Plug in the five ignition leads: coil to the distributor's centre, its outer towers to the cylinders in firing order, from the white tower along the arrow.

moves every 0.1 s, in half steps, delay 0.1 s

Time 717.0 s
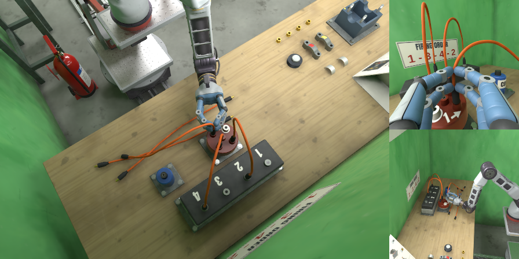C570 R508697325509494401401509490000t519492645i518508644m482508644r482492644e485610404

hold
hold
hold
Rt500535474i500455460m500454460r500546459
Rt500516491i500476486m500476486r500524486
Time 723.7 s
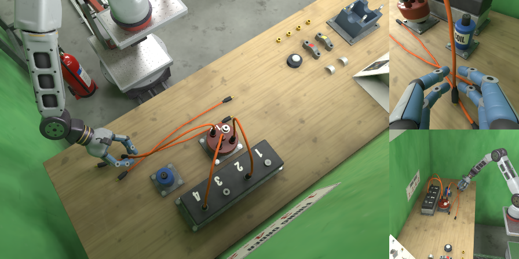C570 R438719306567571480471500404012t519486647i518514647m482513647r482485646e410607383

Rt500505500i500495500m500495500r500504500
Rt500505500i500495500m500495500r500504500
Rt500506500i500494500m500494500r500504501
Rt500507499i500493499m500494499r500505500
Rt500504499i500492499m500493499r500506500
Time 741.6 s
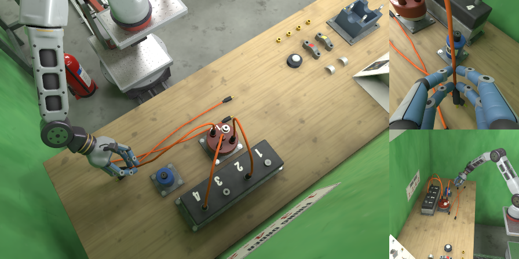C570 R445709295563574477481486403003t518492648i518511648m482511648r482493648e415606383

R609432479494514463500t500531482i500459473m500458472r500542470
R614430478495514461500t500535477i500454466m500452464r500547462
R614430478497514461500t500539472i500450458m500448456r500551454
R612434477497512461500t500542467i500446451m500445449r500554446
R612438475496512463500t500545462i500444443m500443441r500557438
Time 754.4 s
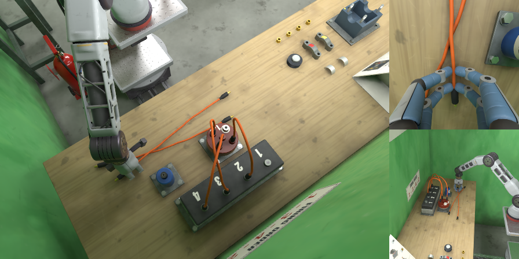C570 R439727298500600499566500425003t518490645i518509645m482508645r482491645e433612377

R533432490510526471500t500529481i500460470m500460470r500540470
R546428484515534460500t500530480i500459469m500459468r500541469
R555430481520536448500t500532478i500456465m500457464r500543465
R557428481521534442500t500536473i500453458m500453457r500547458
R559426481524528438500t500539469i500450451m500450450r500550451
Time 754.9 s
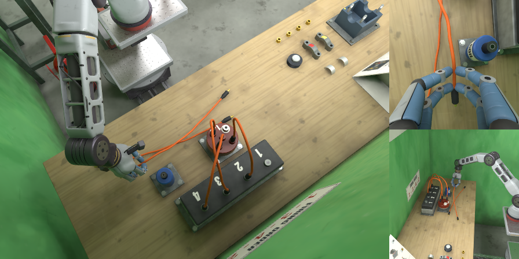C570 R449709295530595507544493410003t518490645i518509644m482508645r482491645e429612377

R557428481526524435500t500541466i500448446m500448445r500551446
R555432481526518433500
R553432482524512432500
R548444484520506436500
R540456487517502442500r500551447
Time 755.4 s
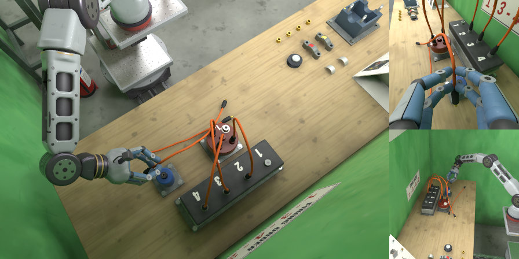C570 R466689290578560515522497402002t518491644i518509644m482508644r482492644e422622371

R528482489513500457500
R517506494508498471500
R508518497
R504520499
R502512500500500498500
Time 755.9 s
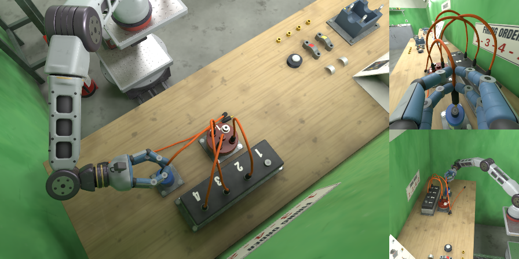C570 R473684288593530520521500402002t518491644i518509644m482508644r482492644e420634365

hold
hold
Rt500537472i500451455m500451454r500548455
R498502500502500498500t500533478i500455464m500455463r500544464
R490506499505500491500t500528483i500461472m500461471r500538472
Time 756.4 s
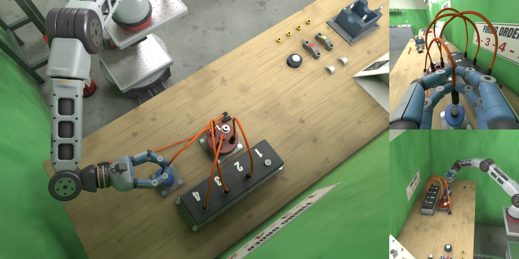C570 R473685288594529520521500402002t518491644i518509644m482508644r482492644e420635364

R484512498508500481500t500523488i500467480m500467479r500532480
R480514498509500477500t500520489i500471483m500471482r500528483
R482512498509500475500
R484514496509500475500t500521489m500470482
R486516496509500477500
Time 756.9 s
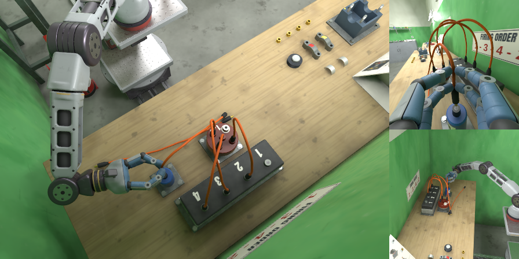C570 R469688288597510522521503402003t518490645i518509645m482509645r482491645e417644361

R490514497506500483500
R498512500503500490500
R502510500502500496500
R504510500
R504512500
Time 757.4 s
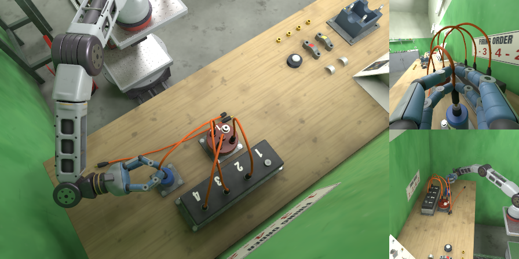C570 R468691287598499522522506403003t518490645i518509645m482509645r482491645e416652359

R502514500
R498520500
R498528500t500526485i500465477m500464476r500534477
R498530500t500530481i500460470m500459469r500539470
R498534500t500534476i500456463m500455462r500544463
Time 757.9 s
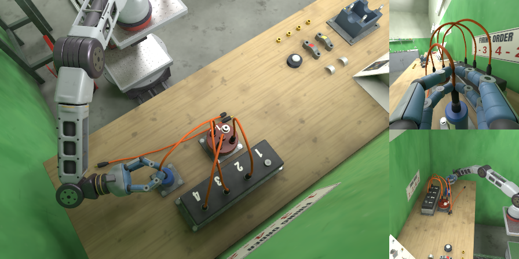C570 R468694287598498522522505403003t518490645i518509645m482509645r482491645e416654358

R496538500t500537472i500452456m500452455r500547456
R496538500t500540467i500449449m500449448r500550449
R498540502t500541466i500448446m500448445r500551446
R500542504
R504542502
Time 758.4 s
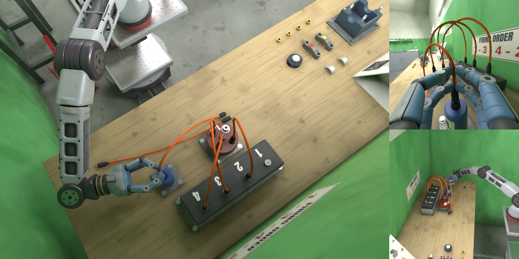C570 R468695287598497522522503402002t519491644i518509644m482509645r482492644e416657358

R506542501
R502540498
R500538496
R500518498
R502500502
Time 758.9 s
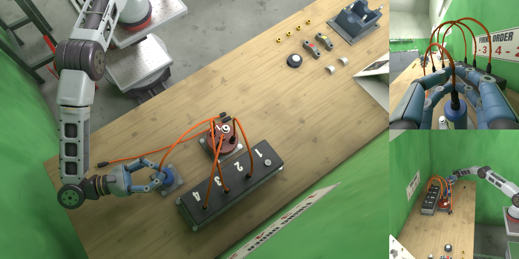C570 R468695287597497522522504403002t518491644i518509644m482508645r482491644e416657358

R502498502
hold
hold
hold
hold
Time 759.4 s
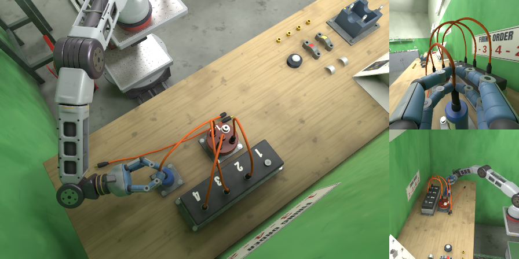C570 R468694287598498522522505403002t518491644i518509644m482509645r482492644e416655358

hold
Rr500551447
Rt500535475i500453460m500453459r500545460
Rt500516491i500475486m500475485r500524486
Rt500497501i500501500m500502500r500498500
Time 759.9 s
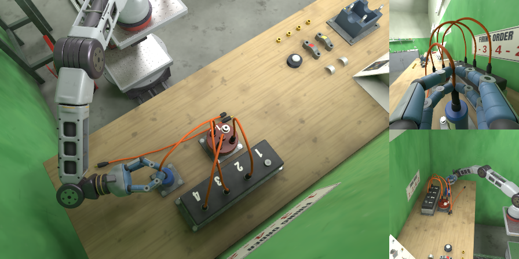C570 R468694287598498522522505403003t518490644i518509644m482509645r482492644e416655358

Rt500493502i500508502m500508502r500492502
Rt500493502i500510503m500509502r500490502
Rt500494502m500509502r500490503
R492498499499500506500t500498501i500503501m500503501r500496501
R482494496497500512500t500501500r500501500
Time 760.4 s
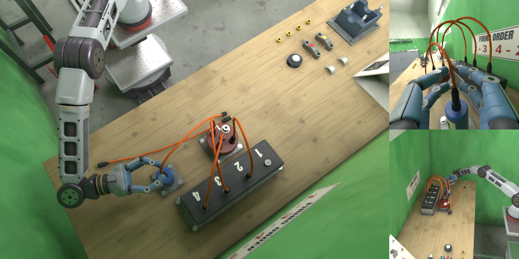C570 R468695287598499522522506403019t518482647i518517647m482518647r482482647e416655358

R474484499495500522500i500499500m500498500
R469474504494498532500t500500499i500500499m500500499r500501500
R475468525491494541500t500496500i500504500m500504500r500496500
R488476551488488547500t500495500i500505500m500505500r500495500
R502486585482476550500
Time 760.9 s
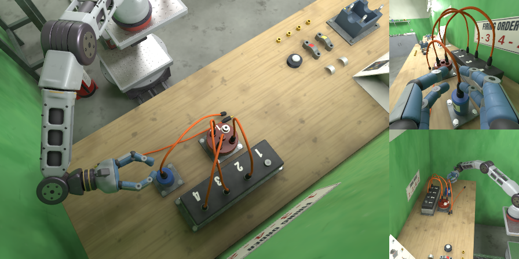C570 R462690290593526524523505403022t518481647i518519647m482519647r482481647e414643362

R513504610475464553500
R519514621471450553500
R524518618468442550500
R525518606468434546500
R526516596469428540500
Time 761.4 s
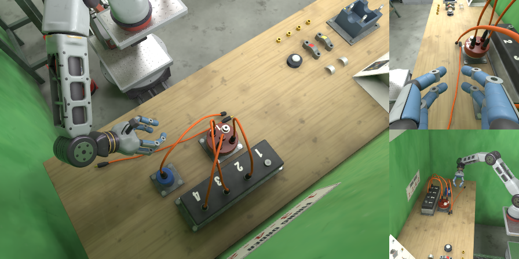C570 R464694320557571541559499419028t518478647i518522647m482522647r482478647e426611378

R526520584471424537500
R527518576474422533500
R528516568476420529500
R529516562479418526500
R529514556483418524500
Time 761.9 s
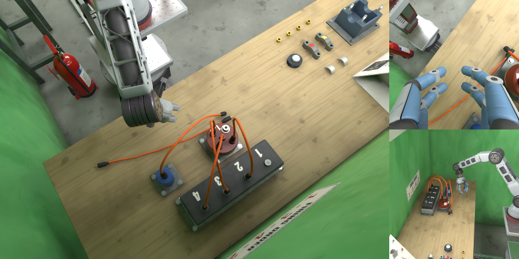C570 R469699341502592540597508477028t518478647i518522647m482522647r482478647e444596394

R530514548485416524500
R531514542487414523500
R532514536491414521500
R535512530493414521500
R537512527493412521500
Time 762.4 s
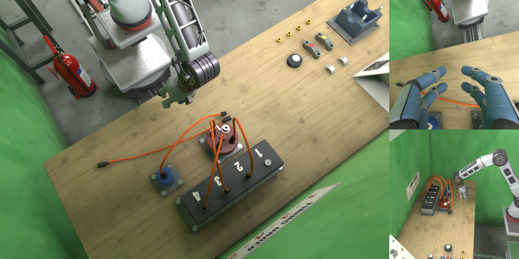C570 R476703352460591512581529550028t518478647i518522647m482522647r482478647e458590408

R542512521495412522500
R544512516497414522500
R549510510499414522500
R552510506501414522500
R558512503501414522500
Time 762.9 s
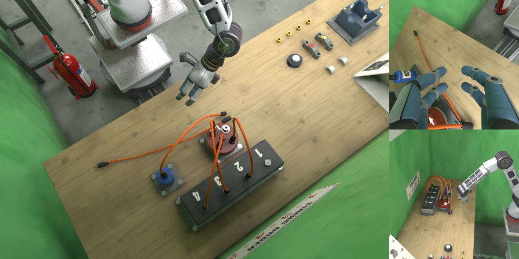C570 R487706356450581470512541591028t518478647i518522647m482522647r482478647e469588420

R563512500501414522500
R569512494501414524500
R572512489501416524500
R571516482501424522500
R561518479500434520500
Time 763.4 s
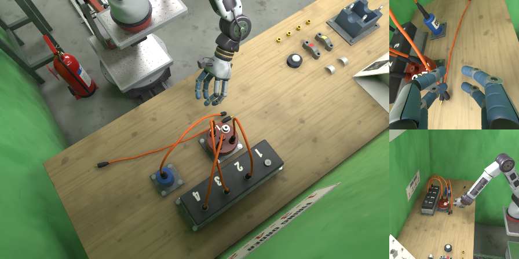C570 R506709354470573438436533569028t518478647i518522647m482522647r482478647e476589427

R543522477500454514500
R523524477499472508500
R509520479500486504500
R502514484
R499506490
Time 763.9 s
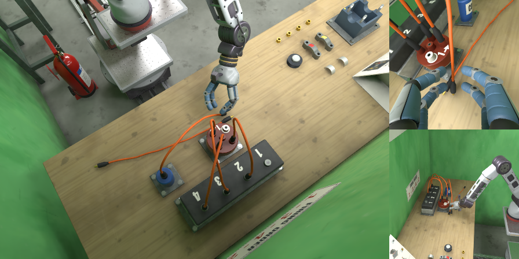C570 R514714348484570431415525545028t518478647i518522647m482522647r482478647e480593424

R498504498
hold
hold
R503508494491510507500t500501500i500498500m500498500r500501500
R505516491486518512500t500505500i500495500m500495500r500505500
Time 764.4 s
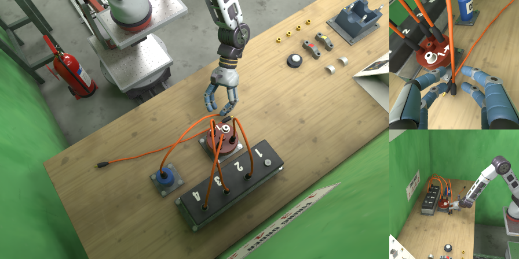C570 R514715347483570430415525546028t518478647i518522647m482522647r482478647e480593423

R503520488489514511500t500506498i500491497m500491497r500509497
R496512487t500522490i500469485m500469485r500531485
Rt500501500i500499500m500499500r500501500
Rt500508498i500489496m500489496r500511496
R500500500t500494504i500509504m500511505r500489505
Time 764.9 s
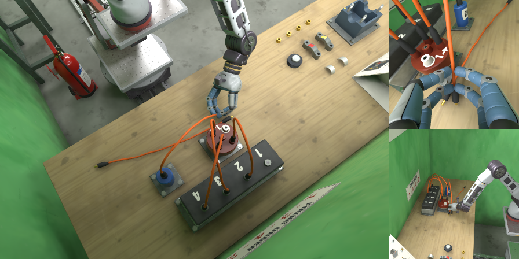C570 R514718345473564428417524551006t518488644i518510644m482509643r482491643e487600420

Rt500497502i500504503m500504503r500496503
Rt500496502i500506503m500502503r500498503
Ri500502501
Rt500499500m500496500r500504500
Rm500495500r500504500
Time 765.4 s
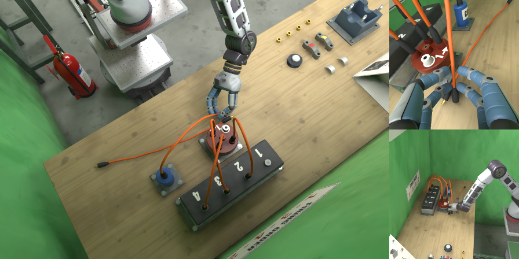C570 R514718345473564428417524551013t518485647i518515647m482511646r482489646e487600420

Rm500495500r500505500
Rm500495500r500505500
Rm500493499r500507499
Rm500492499r500508499
Rm500496498r500506498
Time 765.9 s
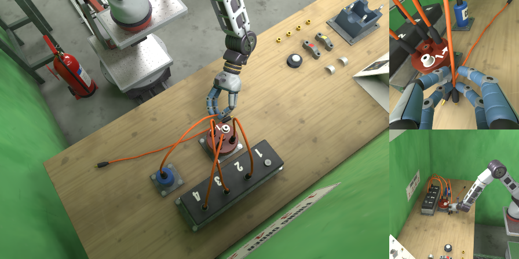C570 R514718345473564428417524551014t518484647i518515647m482510648r482490648e487600420

Rt500519492i500473487m500470482r500530482
Rt500501500i500498500m500494498r500506498
Rt500501501i500500501m500495498r500505498
Rt500514493i500479489m500470483r500530483
Rt500533479i500457466m500450457r500550457
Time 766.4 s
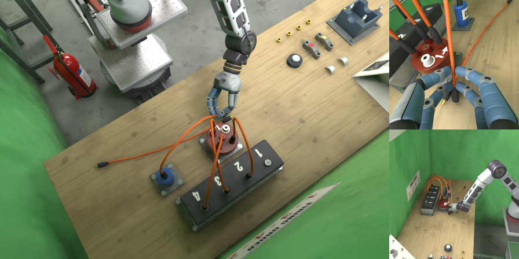C570 R514718345473564428417524551005t518488646i518510646m482510649r482490649e487600420

Rt500542464i500447443m500441431r500558431
Rm500442432r500558432
Rt500541465
Ri500447444m500442434r500558434
Rt500540466
hold
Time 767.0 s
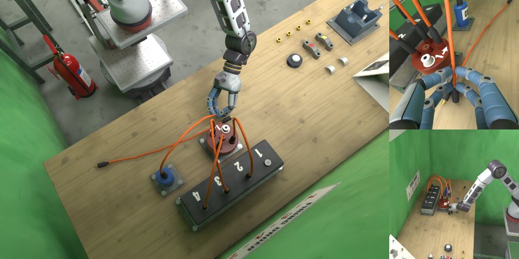C570 R514718345473564428417524551002t519491644i518509645m482509647r482492647e487600420

hold
R500492500
R500478498
R505456493495496505500
R508436485490492513500
R513418473483486524500
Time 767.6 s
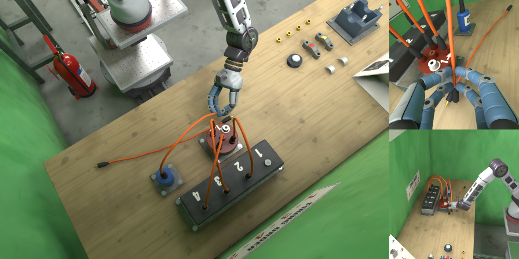C570 R515712343473561426416522549002t519491644i518509645m482509647r482492647e485598421

R517404462476482533500
R520404454473482539500i500447445
R517414448473484537500
R505444440478490528500
R494472435484494518500
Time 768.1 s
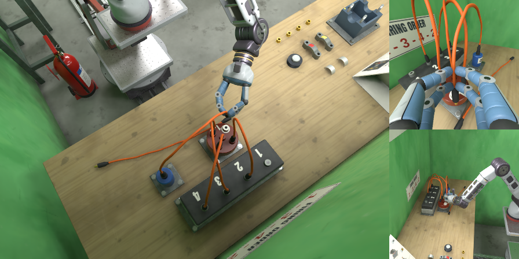C570 R519687331471535411406504533002t519491644i518509645m482509647r482492647e484596424

R486496436
R483508443
R485512456
R489510472
R494504487
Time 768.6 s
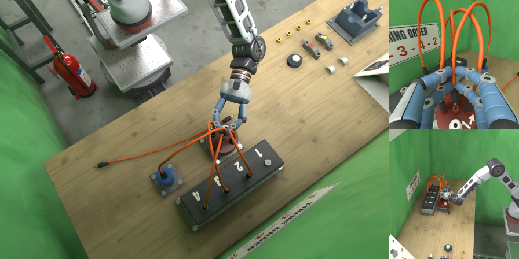C570 R516687317471529409405501531002t519491644i518509645m482509647r482492647e484600416

hold
hold
hold
hold
hold
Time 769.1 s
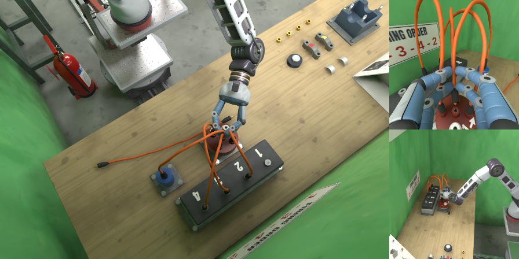C570 R515687316471529409405501531002t519491644i518509645m482509647r482492647e483600415

R503508508489500505500
R506514517479500507500
R507518523473500509500
R505516523473500509500
R507516523473500509500
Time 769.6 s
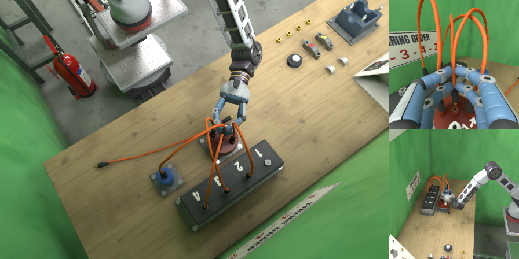C570 R516689319470514406405501531002t519491644i518509645m482509647r482492647e488605414

R507514521475500507500
R504510513483500504500
hold
hold
hold
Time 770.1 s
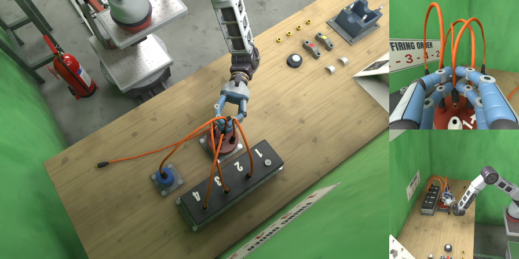C570 R517691323470499405405502530002t519491644i518509645m482509647r482492647e495612412

hold
hold
hold
R498504498
R498508498
R498508498
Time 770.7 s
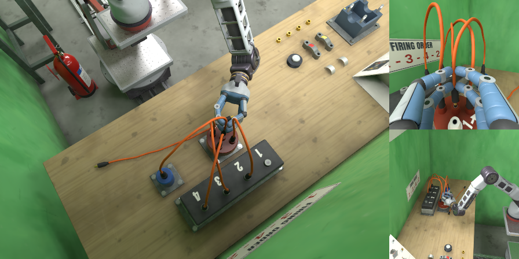C570 R517691323470499405405502530002t519491644i518509645m482509647r482492647e495612412

R500508498500500498500
R500508498
R500510498
R500510500
R500512500
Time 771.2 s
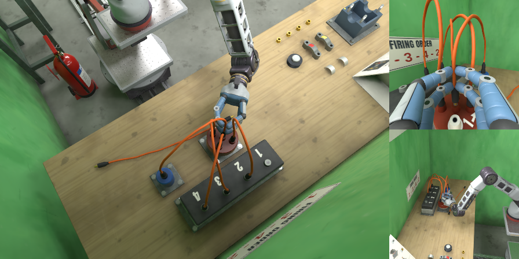C570 R517694322470499405405502530002t519491644i518509645m482509647r482492647e496614411

R500520500
R500530500
R500532502
R500536502
R500536504
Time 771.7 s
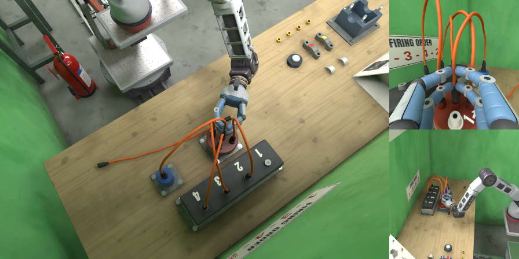C570 R517697322470498405405503530002t519491644i518509645m482509647r482492647e498617410

R500538504
R502540502
R502540498
R499540496
R497540496
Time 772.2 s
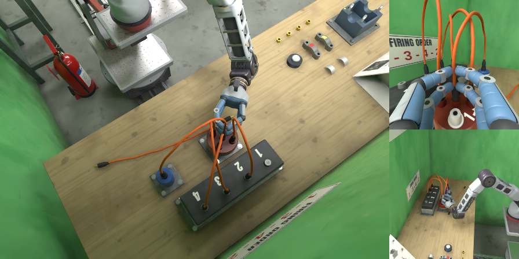C570 R517698322469496405405504531002t519491644i518509645m482510647r482492647e499619409

R494540499
R496536501
R498518502
R498500500
R498498500
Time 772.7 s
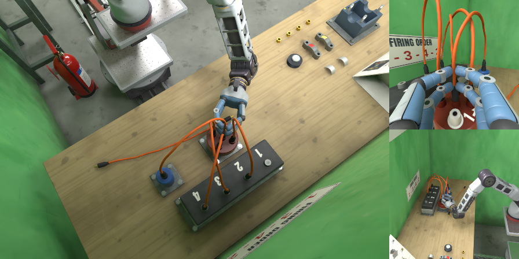C570 R517697322470497405405503530002t519491644i518509645m482509647r482492647e498618410

hold
R500504500
hold
Rt500540467i500447446m500442436r500557435
Rt500532478i500455463m500450456r500550456
Rt500512494i500480490m500477486r500522486
Rt500495502i500504501m500504499r500495499
Rt500493502i500508502m500508499r500492499
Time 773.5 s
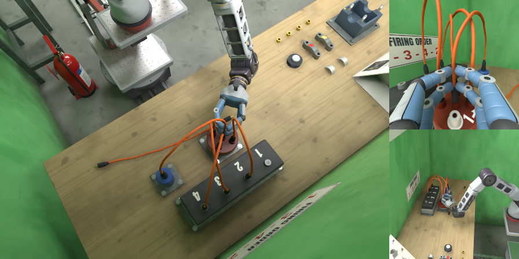C570 R517697322470499405405503530003t519489645i518509645m482510647r482491647e497616410

Rt500493502i500510502m500509500r500491500
Rr500493500
Rt500499500i500502500m500502500r500498500
R500500502
R503498510m500499500
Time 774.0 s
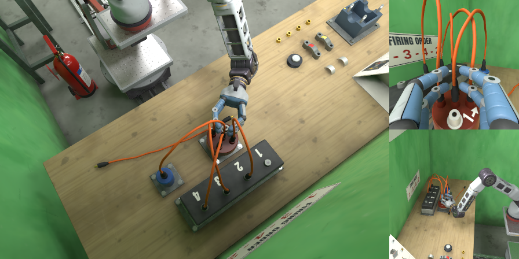C570 R517697322470499405405502530019t519483647i518517647m482518646r482482646e497616410

R507494521
R504484533500504496500
R491476537501508490500t500498500i500502500m500502500r500498500
R464468532503516474500t500495500i500505500m500505500r500495500
R433466524503528458500
